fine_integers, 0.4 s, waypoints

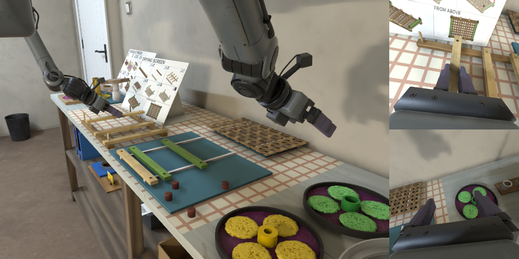R 599 -396 209, 82 -6 -57, -8 -100 0, 94. L 381 426 57, 78 5 -62, 7 -100 1, 23. Base. Camera 50 -813 418, 48 81 -33, 86 -50 0
59948,-39589,20881,27564,-1117,14339,9400,38073,42566,5703,-28068,-974,-13602,2284,0,0,0

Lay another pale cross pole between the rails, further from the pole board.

59991,-39586,20837,27564,-1116,14339,9400,38073,42566,4903,-28076,-940,-13590,0,-19,-12,1
